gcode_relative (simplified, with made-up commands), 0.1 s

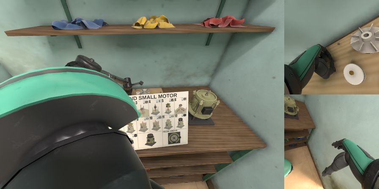R 259 -376 481, 0 0 -100, 99 14 0, 96, tips 15 -12 123, 21 106 124, 4 106 125, -13 107 122, -28 104 102. L 344 727 6, 1 2 -100, -35 -94 -2, 0, tips 17 -36 106, 19 -57 108, 6 -44 67, -10 -40 60, -21 -40 54. Base. Head 57 39. Camera 50 72 586, 42 65 -63, 84 -55 -1

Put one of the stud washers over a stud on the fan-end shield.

T2 G91 G1 X0.9 Y-2.1 Z7.1
